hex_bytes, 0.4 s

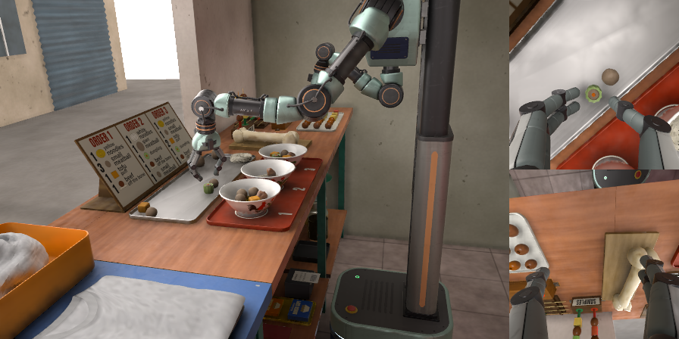R 227 383 1862, -23 97 8, -33 0 -94, 126, tips 0 -75 146, 12 74 147, -12 74 147. L -176 469 1317, -7 99 15, 90 0 44, 41, tips 0 30 145, 12 -28 146, -12 -28 146. Base. Camera 1380, -2 33 94, 100 5 0

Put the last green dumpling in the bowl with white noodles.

8008008008008008000008008008008008008008008008007FF801827800800800AD0800800800800800800800800800800800800
